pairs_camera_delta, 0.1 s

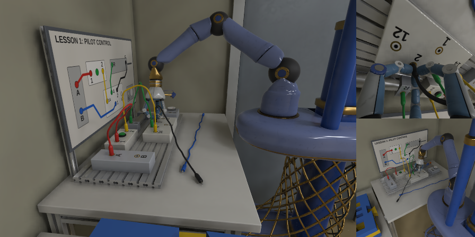R -107 3 936, -2 100 8, -12 7 -99, 9, tips 0 -15 133, 10 5 131, -10 5 131. Base. Camera 378, -1 -95 -32

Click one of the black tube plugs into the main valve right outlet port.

position x=+0 y=-1 z=-1 rotation rx=-0.2 ry=-0.1 rz=+0.1 grip=-9 thumb thumb_x=+0 thumb_y=+13 thumb_z=-9 index index_x=-14 index_y=-8 index_z=-12 middle middle_x=+14 middle_y=-8 middle_z=-12 | base forward=+0 left=+0 turn_left=+0.0
